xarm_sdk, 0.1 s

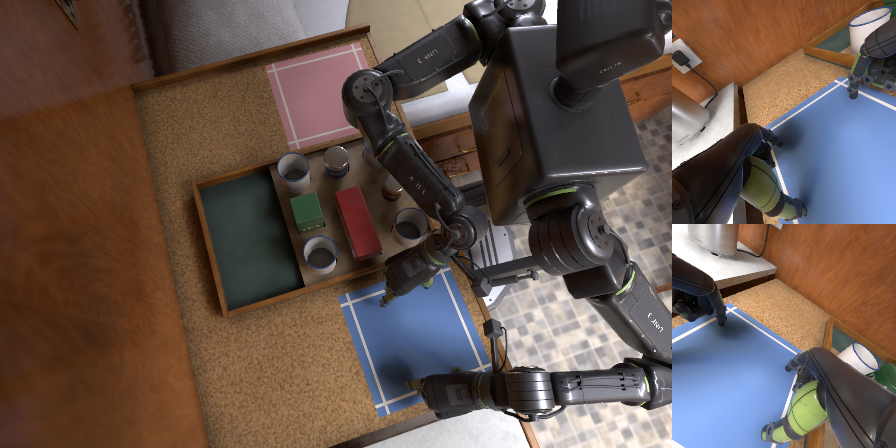R 270 246 27, -5 15 -99, 95 30 0, 57, tips 15 -2 124, 15 96 126, 6 43 74, -10 40 66, -21 39 59. L 239 411 14, 4 -16 -99, -99 -16 -1, 58, tips 15 3 124, 15 -96 126, 6 -43 74, -10 -40 66, -22 -39 59. Base. Camera 428 395 969, -3 -32 -95, -100 9 0
right.set_servo_cartesian([270.1, 245.6, 26.5, -179.9, -9.0, 107.7])
right.set_gripper_position(505)
right.move_thumb(14.6, -2.5, 124.3)
right.move_index(14.6, 96.0, 125.5)
right.move_middle(6.5, 43.1, 74.3)
right.move_ring(-9.7, 40.0, 66.0)
right.move_little(-21.4, 39.1, 59.4)
left.set_servo_cartesian([238.9, 411.1, 14.2, -179.2, -9.6, -80.7])
left.set_gripper_position(510)
left.move_thumb(14.9, 2.7, 124.2)
left.move_index(14.8, -96.4, 125.5)
left.move_middle(6.0, -43.5, 74.1)
left.move_ring(-10.1, -40.2, 66.2)
left.move_little(-21.5, -39.2, 59.5)
base.move(0.0, 0.0, 0.0)

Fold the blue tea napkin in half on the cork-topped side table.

right.set_servo_cartesian([269.7, 245.4, 23.9, -179.9, -9.1, 107.7])
right.set_gripper_position(507)
right.move_thumb(14.6, -2.7, 124.3)
right.move_middle(6.5, 43.1, 74.5)
right.move_ring(-9.7, 40.0, 66.1)
right.move_little(-21.0, 39.0, 59.2)
left.set_servo_cartesian([238.3, 409.9, 10.4, -179.2, -9.6, -80.7])
left.set_gripper_position(508)
left.move_thumb(15.0, 2.7, 124.1)
left.move_index(14.9, -95.9, 125.4)
left.move_middle(6.0, -43.5, 74.5)
left.move_ring(-10.1, -40.3, 66.5)
left.move_little(-21.0, -38.5, 59.5)
base.move(-0.2, 0.2, 0.0)
